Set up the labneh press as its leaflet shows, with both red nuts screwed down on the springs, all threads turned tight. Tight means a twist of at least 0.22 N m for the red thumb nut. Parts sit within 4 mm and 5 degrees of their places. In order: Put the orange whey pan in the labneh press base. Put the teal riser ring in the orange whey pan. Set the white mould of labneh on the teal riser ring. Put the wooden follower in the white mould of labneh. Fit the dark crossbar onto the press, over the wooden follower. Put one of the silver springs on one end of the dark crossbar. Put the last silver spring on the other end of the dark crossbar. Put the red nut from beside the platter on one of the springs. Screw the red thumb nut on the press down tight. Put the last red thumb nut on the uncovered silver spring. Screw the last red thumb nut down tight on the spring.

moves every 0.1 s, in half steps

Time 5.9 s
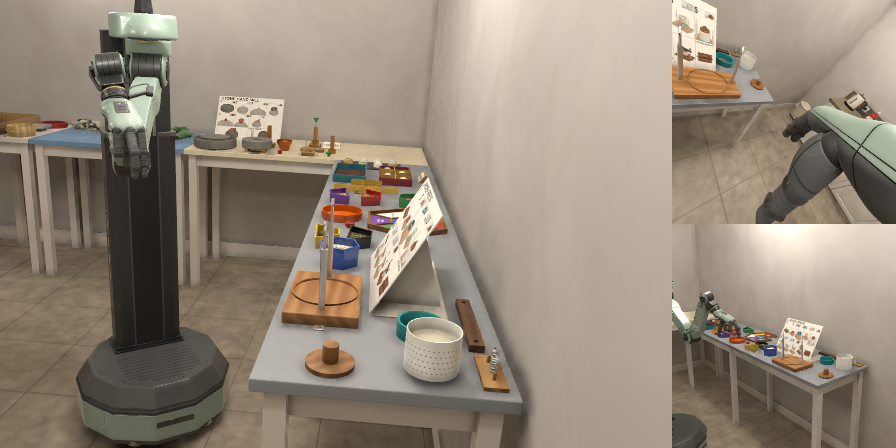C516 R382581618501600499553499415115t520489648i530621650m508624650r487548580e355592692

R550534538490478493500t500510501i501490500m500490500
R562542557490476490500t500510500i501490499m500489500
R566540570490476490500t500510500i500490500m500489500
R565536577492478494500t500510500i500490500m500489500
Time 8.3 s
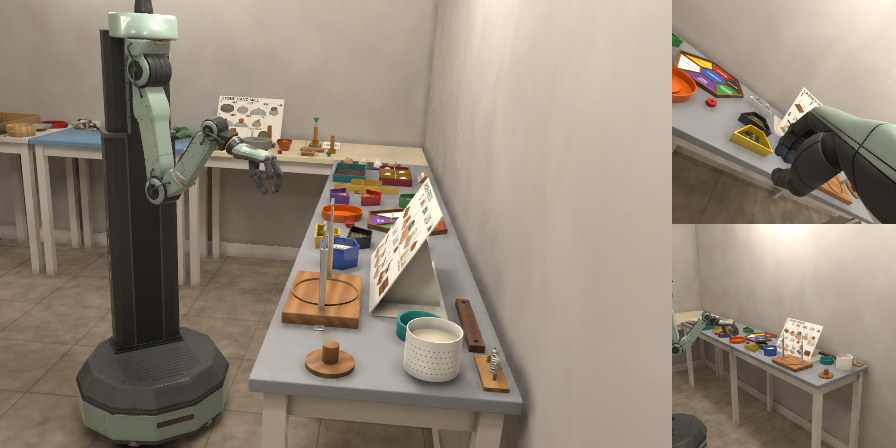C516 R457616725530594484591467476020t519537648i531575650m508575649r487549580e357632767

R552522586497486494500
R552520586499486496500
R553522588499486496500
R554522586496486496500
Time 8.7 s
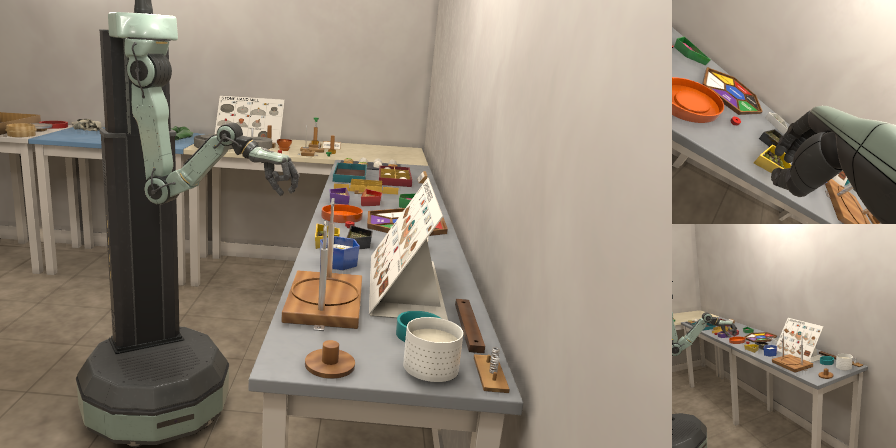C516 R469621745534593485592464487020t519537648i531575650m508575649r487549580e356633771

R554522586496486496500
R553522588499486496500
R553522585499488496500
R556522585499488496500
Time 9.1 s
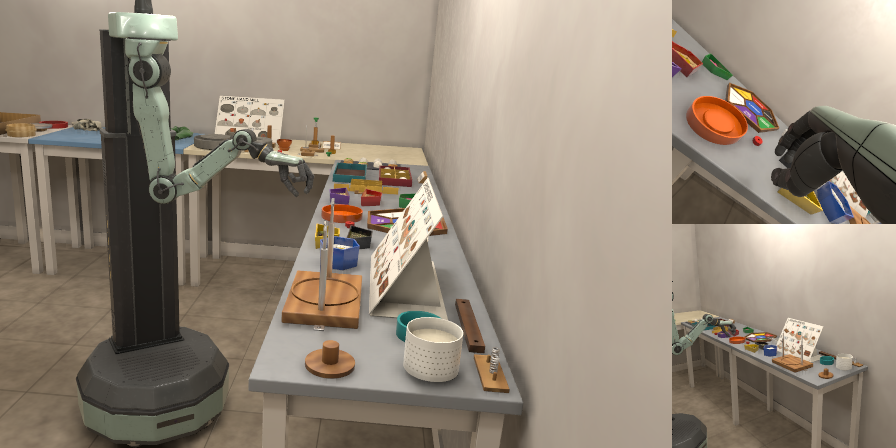C516 R481626764538591485592461497020t519537648i531575650m508575649r487549580e359632773

R556524585499486496500
R554526583499486496500
R553532582496486496500
R550540576497488497500
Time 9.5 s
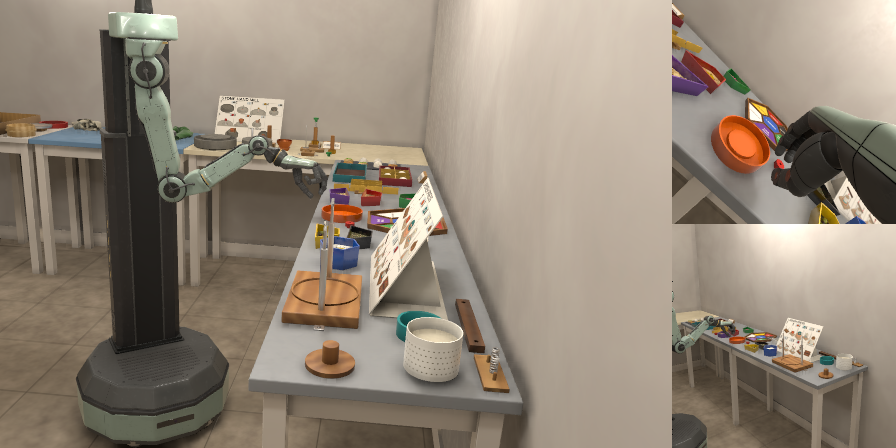C516 R493632784541590487591459507020t519537648i531575650m508575649r487549580e365631775

R538546558500492497500
R525548535500494497500
R512532516
R504514504
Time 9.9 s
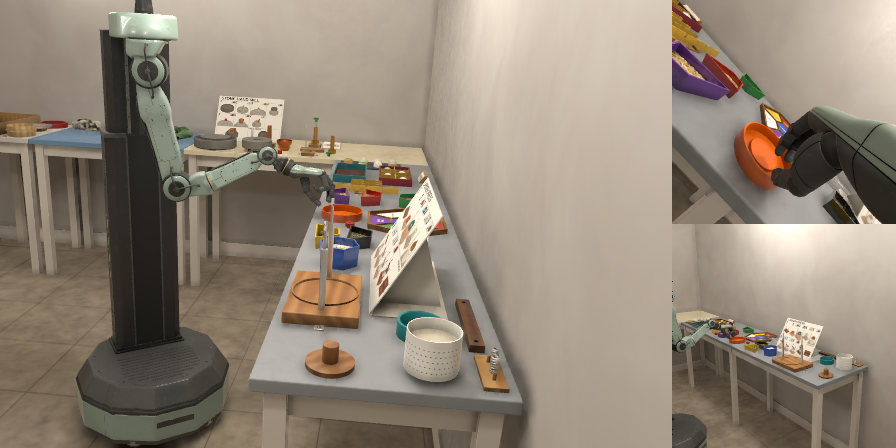C516 R499641793543589488590458512020t519537648i531575650m508575649r487549580e367631777

hold
R501500499
hold
hold
hold
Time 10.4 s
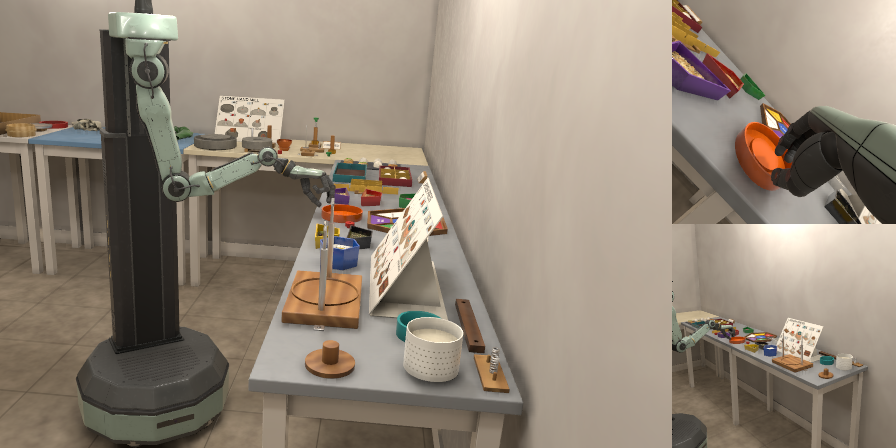C516 R499642793543589488590458512020t519537648i531575650m508575649r487549580e367631777

R500520500
R499542501
R499546501
R500536500
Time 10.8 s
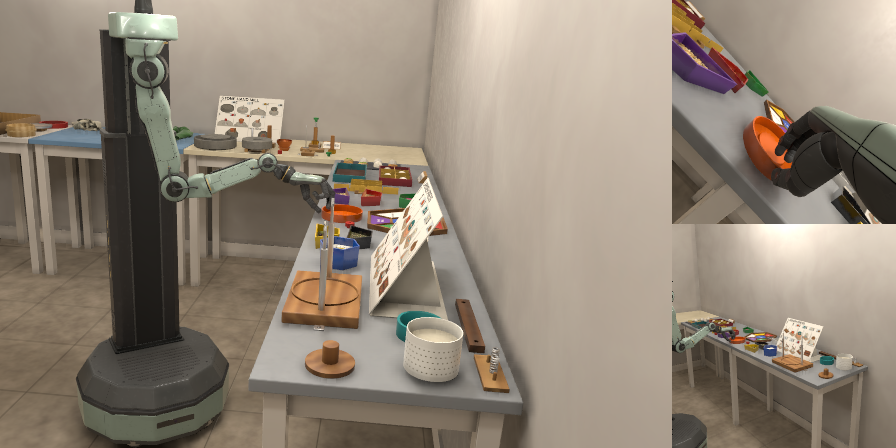C516 R499649793543589488590458512020t519537648i531575650m508575649r487549580e365631777

R499520499
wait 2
Rt500499501
Ri500499500m500499500
Rt500503500i500496500m500496500
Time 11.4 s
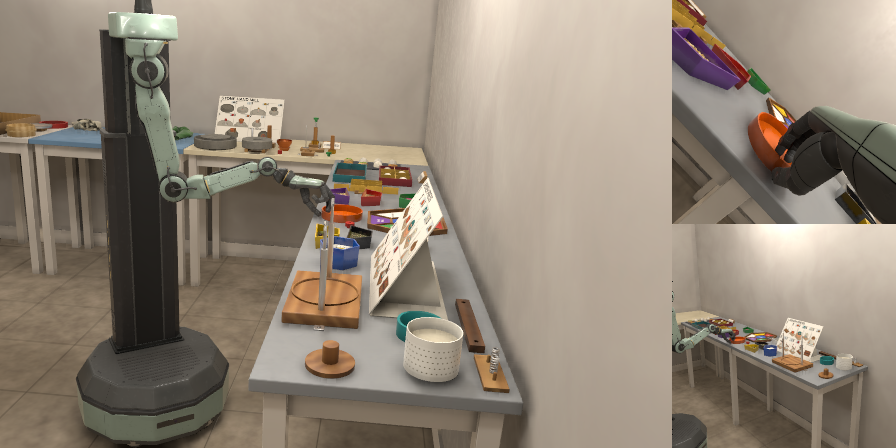C516 R499651793543589488590458512018t519538648i531575650m508575650r487549580e364631776

Rt500504500
R501502501t500504500i500495500m500496500
Rt500503500i500495500m500496500
Rt500498500i500495500m500496500
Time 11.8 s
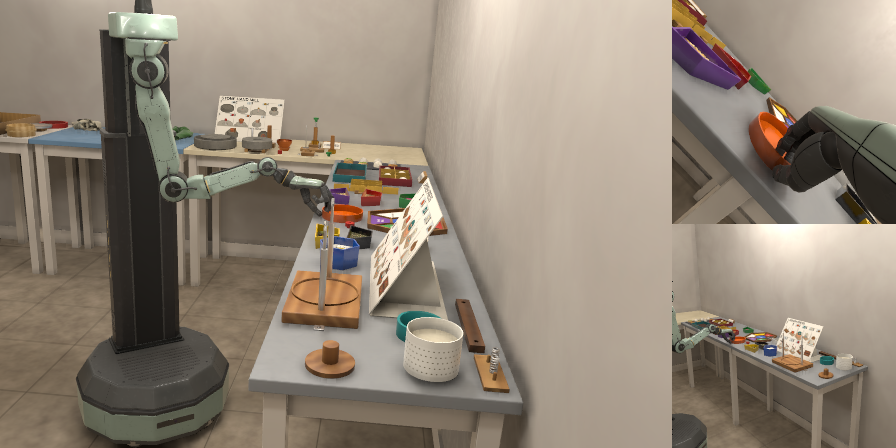C516 R499652793543589488590458512008t519542649i531569650m508570650r487549580e364631777

Ri500495500m500495500
Ri500495500m500495500
Ri500495500m500495500
Rt501500500i500499500m500500499
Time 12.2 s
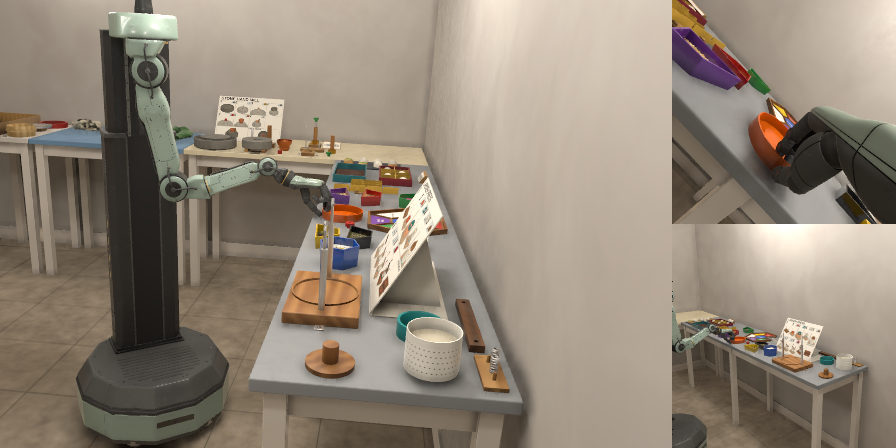C516 R499651793543589488590458512005t519540648i531563650m508565650r487549580e365631777

Rt501508498i499497498m500497498r500500498
Rt502519494i498493496m499493496r500500496
Rt503529489i497488494m499487493
Ri497488495m499487493r500500496
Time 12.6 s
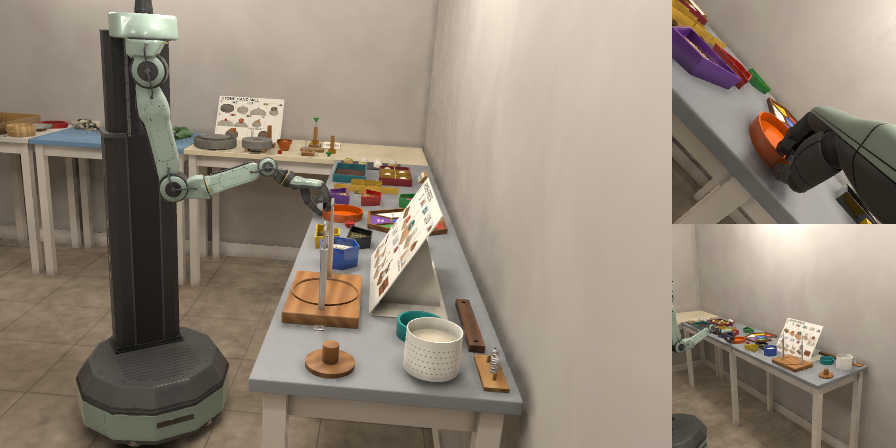C516 R499652793543589488590458512000t519545647i530562649m509564649r487549576e364631777

Rt504527489i497487494m499486493r500500497
Ri497486494r500500497
Rt503526489m497486493r500500497
Rr500501497
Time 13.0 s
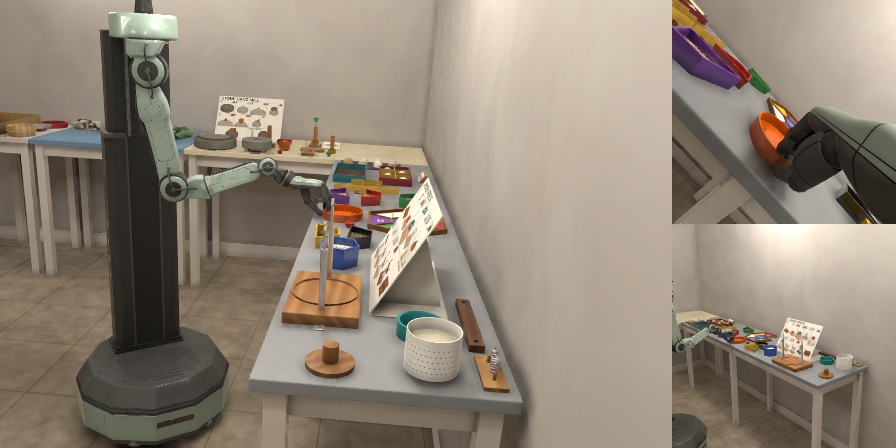C516 R499652793543589488590458512000t519545647i530562649m509564649r487549572e365631777

hold
Rr500501497
hold
hold
R499496499r499501498
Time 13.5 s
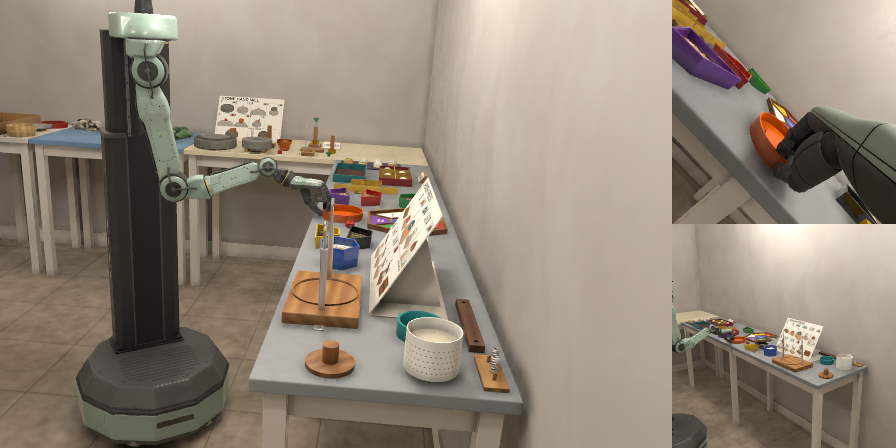C516 R499652793543589488590458512000t519545647i530562649m508564649r487550569e365631777

hold
hold
hold
R495476489500498500500
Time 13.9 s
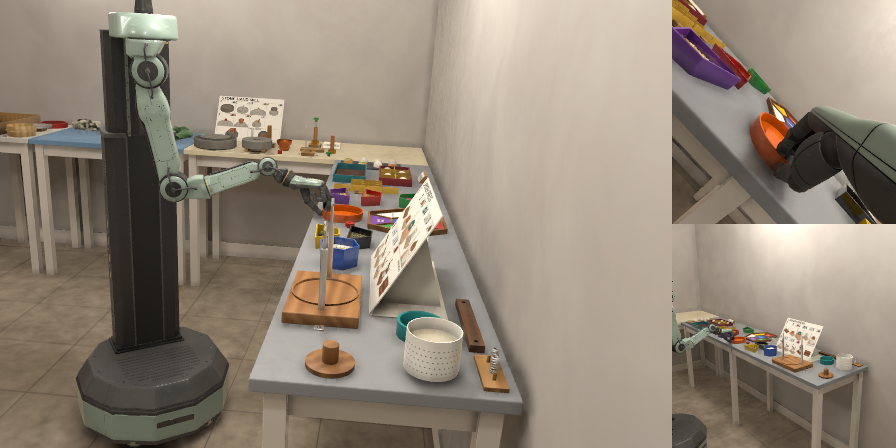C516 R499651793543590488590458512000t519545647i530562649m508564649r486551567e365631777

R489452471
R479446446500496500500
R469448424501494499500
R465454414500494497500
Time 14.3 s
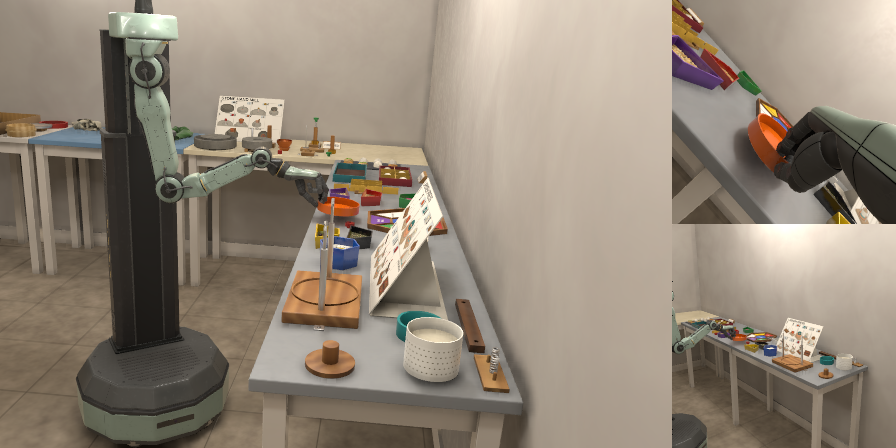C516 R493639780544589490589458515000t518546647i530562649m508564650r486551567e363632774

R464462410499494499500
R464468407500496500500
R466472406500496500500m498485491r500501500
R469478403500500500500
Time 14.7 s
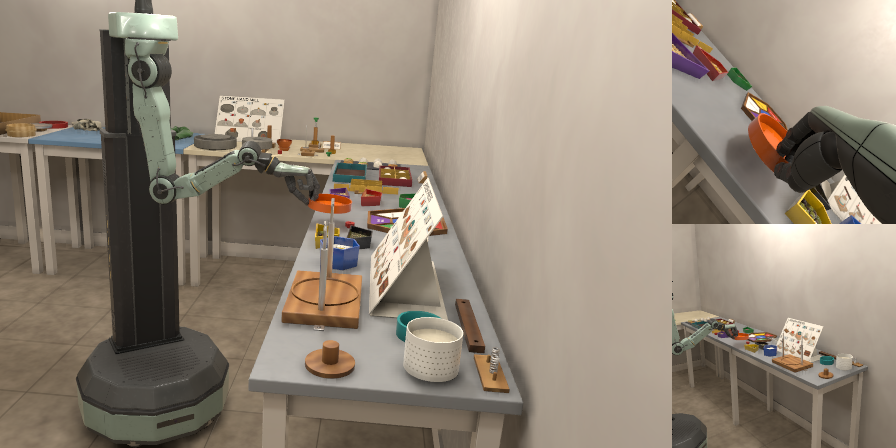C516 R486633759544589492589458519000t518546647i530562649m506564650r486552567e359632771

R470480402500506500500
R471484403500510500500
R473488402499512499500
R474492400499516499500
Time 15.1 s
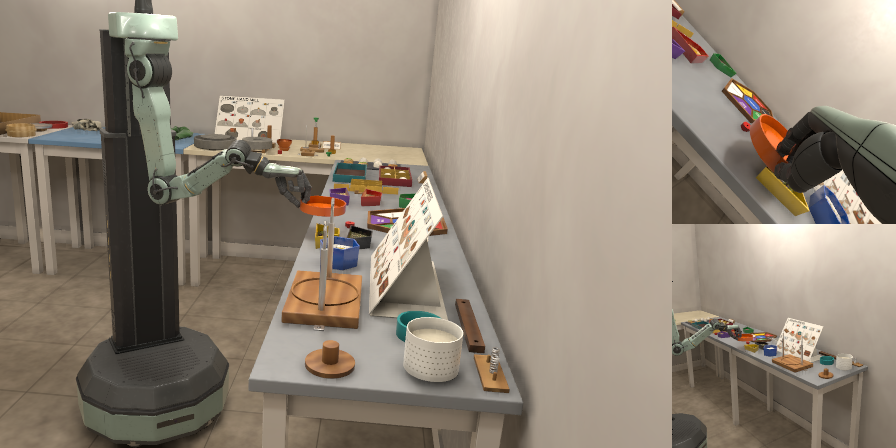C516 R479630737544589489590458512000t518546647i529562649m505564649r486552567e359632768

R477494400500518500500
R480494400500520500500
R480494400499524501500
R480498403499526501500
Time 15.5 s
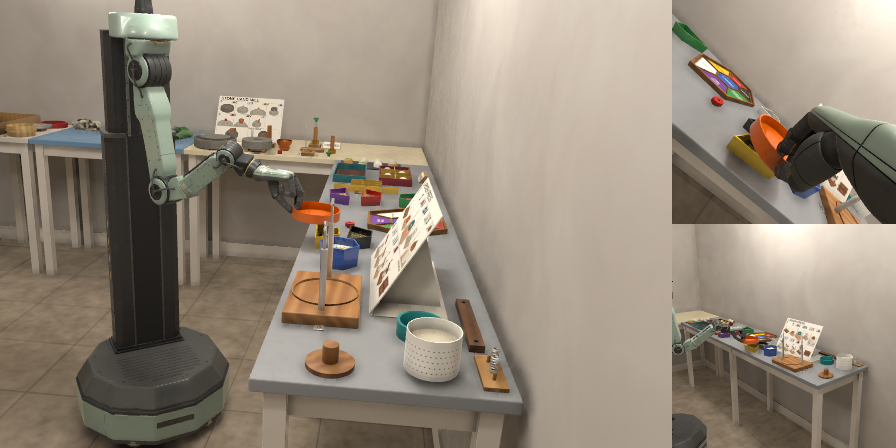C516 R475629714540590482591458498000t518546647i529563649m505564649r486552567e361631764

R481500402499526499500
R483500401499526499500
R483502401497528500500
R486502401499530499500
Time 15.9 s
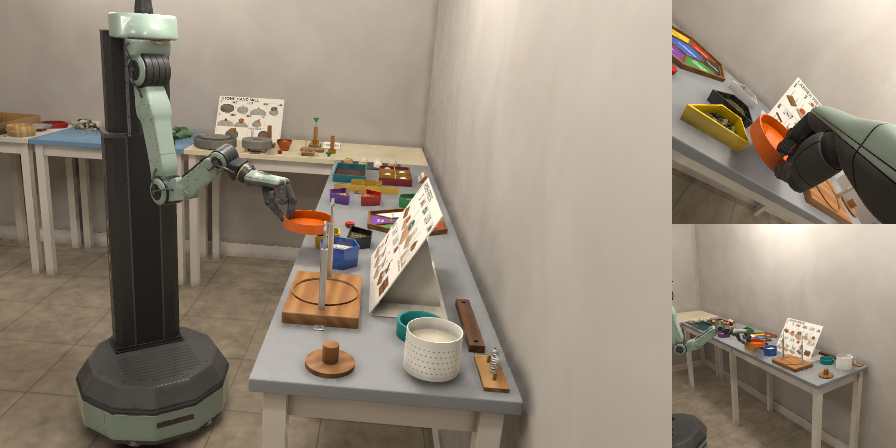C516 R470629692536590474589458479000t518546647i529563649m505564649r486552567e364630759

R486502401499532499500
R486502401497532500500
R486504401497532500500
R488504401499532499500
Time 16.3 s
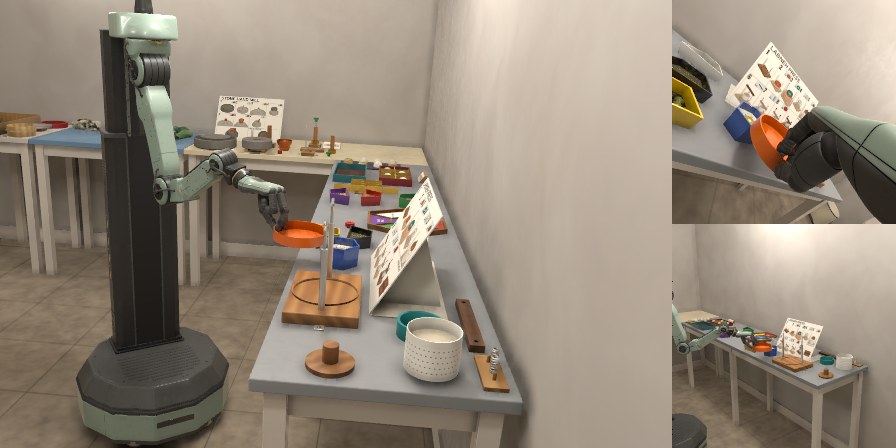C516 R467630669529590467581459459000t518546647i529563649m505564649r486552567e368629752

R490504399499530499500
R493504399497530500500t504525490i497485493
R496504399497530500500
R500504401499528499500
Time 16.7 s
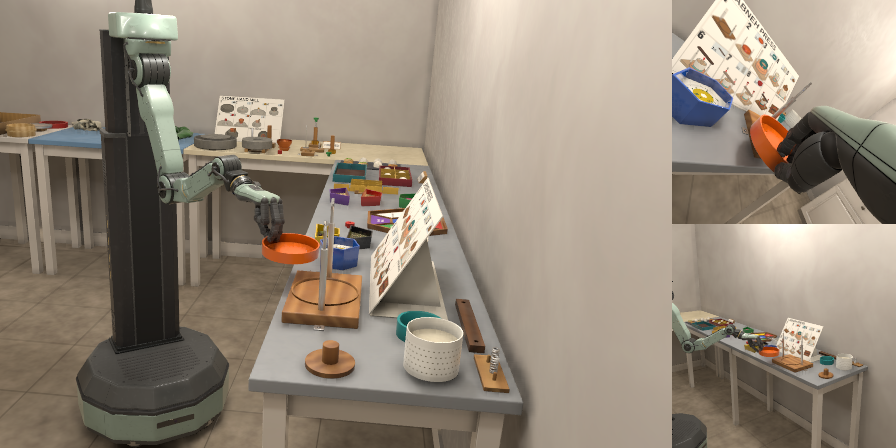C516 R465632646521590461570459442000t517546647i528563649m505564649r486552567e374625743

R504504400499528499500
R508504398497526500500
R518504403497522500500
R533506413
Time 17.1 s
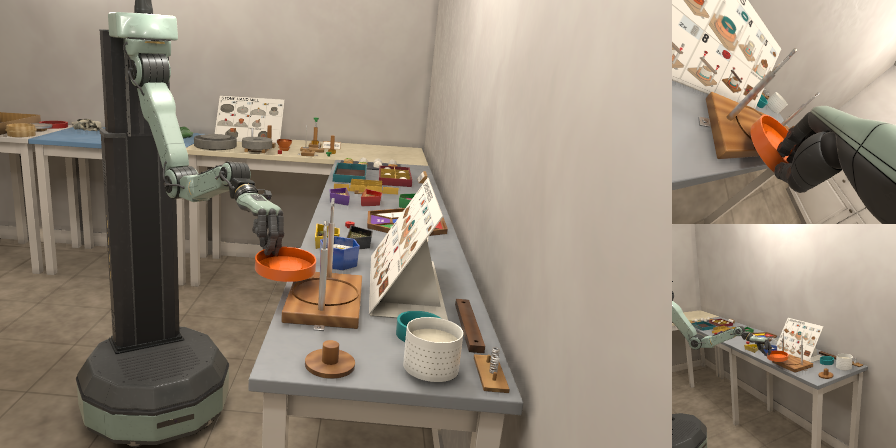C516 R467634624513590459559460430000t517546647i528563649m504564649r486552567e383616731

R549506423496504498500
R566506445496494498500
R584506470497482500500
R580510485499478499500
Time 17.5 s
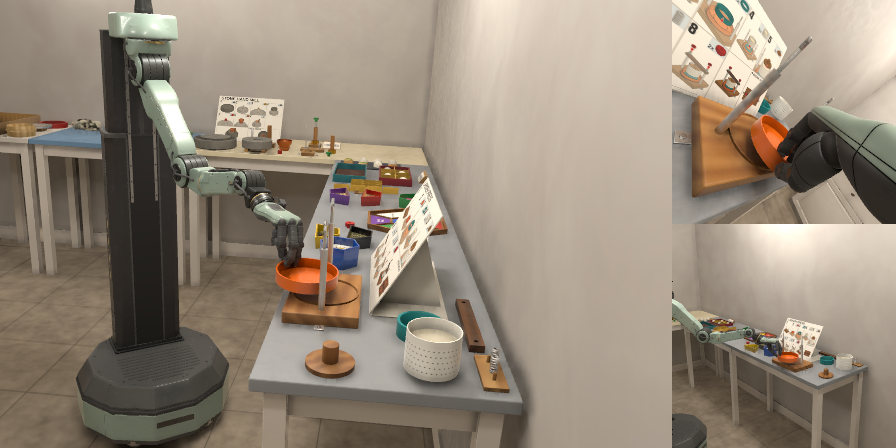C516 R482636612516590460565460435000t517546647i528563649m504564649r486552567e393604719

R565516490497482497500
R543516495497488497500t503524490i498484493m502485491
R523506501
R511500503499496499500
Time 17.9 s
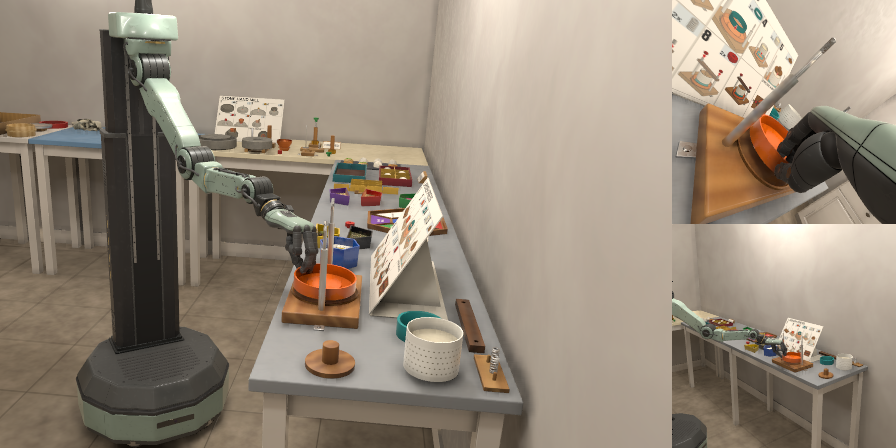C516 R490639611519590460569459440000t517545647i528562649m506564649r486552567e398596714

hold
hold
hold
hold
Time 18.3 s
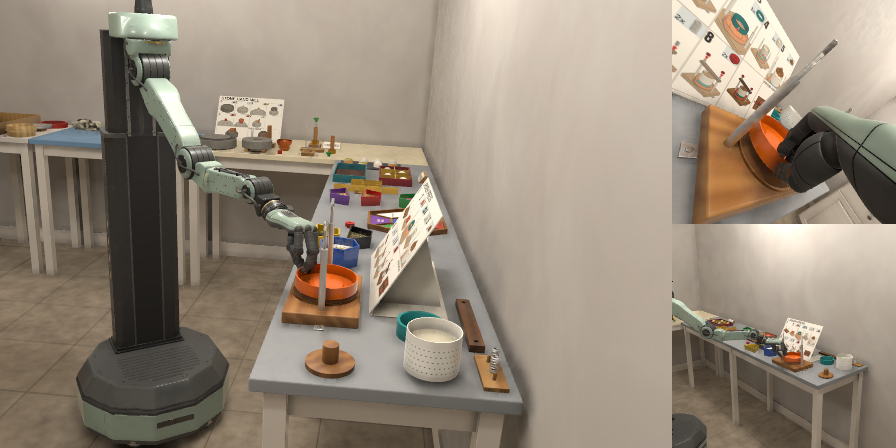C516 R491639611520590460569459441000t517545647i528562649m507564649r486552567e399595713

R500498503497500497500
R501504507494500494500
R503512511492500494500
R503514509493500496500
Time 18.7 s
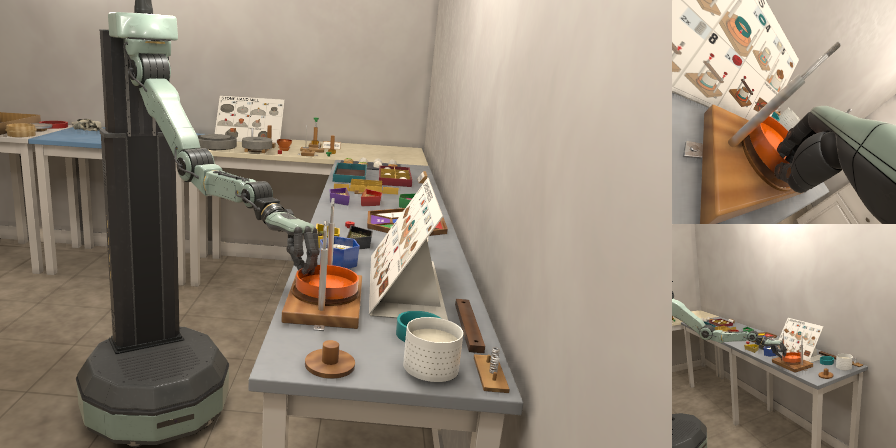C516 R491641613522588457568455443000t517545647i528562649m507564649r486552567e398598715

R500514503
R499516501
R500514500
R500506500
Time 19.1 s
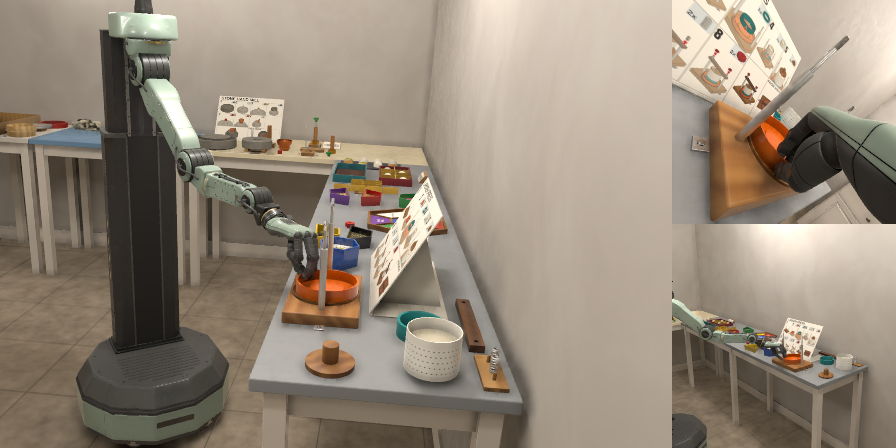C516 R491644613523587457568454443000t517545647i528562649m507564649r486552567e398598716

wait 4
R500500500
hold
hold
R501502501t501512496i499492497m500492496
Rt500499500i500499500m500499500
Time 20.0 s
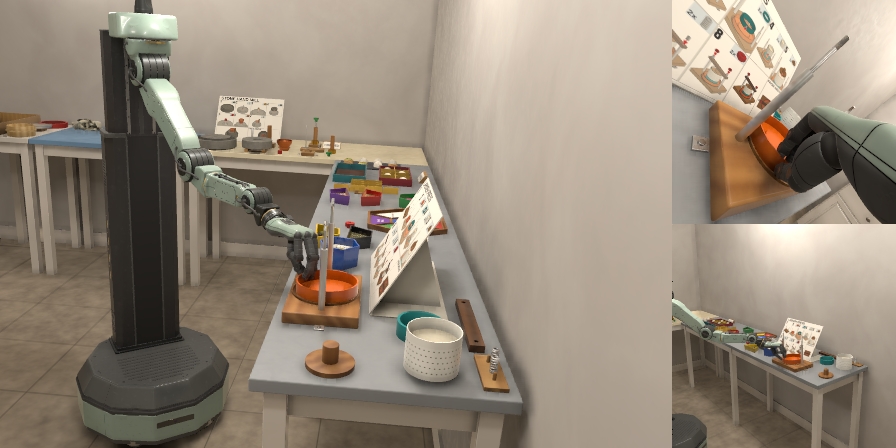C516 R491644613523587457568454443000t517545647i528563649m507564649r486552567e398598716

Ri500501500m500501500
Rt500499500
Rt500499500i500500499m500501499
Rt500498500i500500499
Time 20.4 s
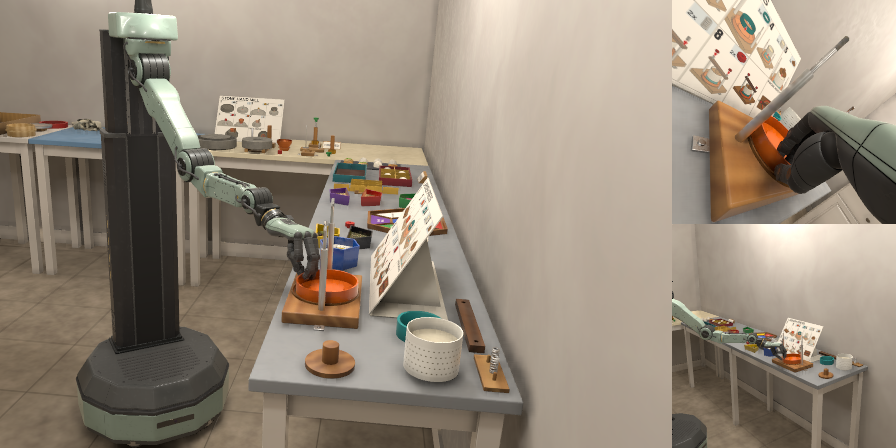C516 R491644613523587456568454443002t517545647i529565650m507566650r486552567e398598716

Rt500495500i499503499m500504499
Rt500494501i499503500
Rt501493501i499503500
Rt501493501i500501500
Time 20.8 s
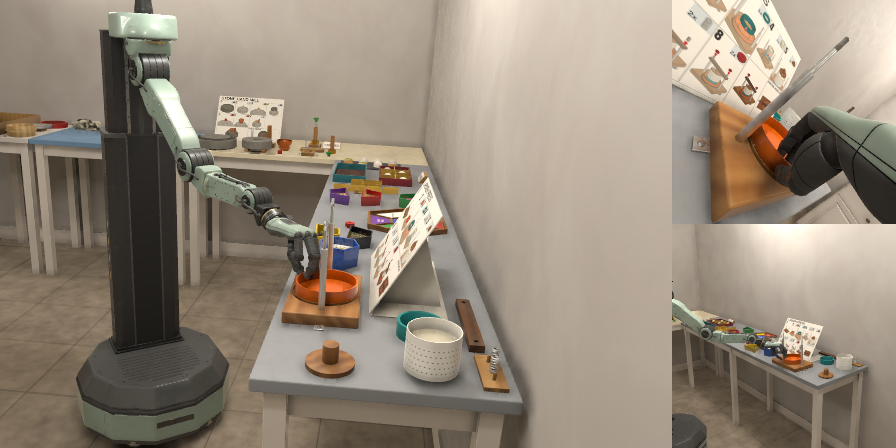C516 R491644613523587456568453443007t517543646i528568649m507570649r486552567e398598716

Rm500499500
Rt501493502m500499501
R500492500t501493502
R499476499
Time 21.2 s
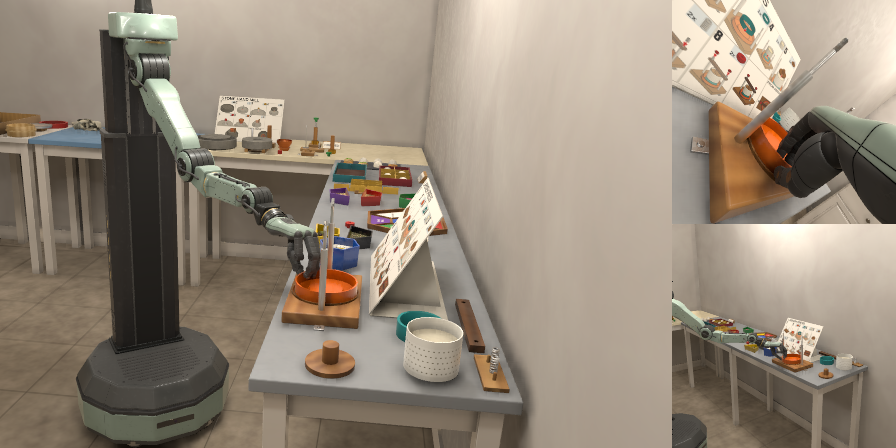C516 R491643613523587456568454443010t518539647i528568649m507569649r486552567e398598716

R496458501t501495502
R493446507t501502501i501503501m500503500r500498505
R480456522501502499500t501504501i502504501m501503500r500499506
R465474542m501503500r500499506
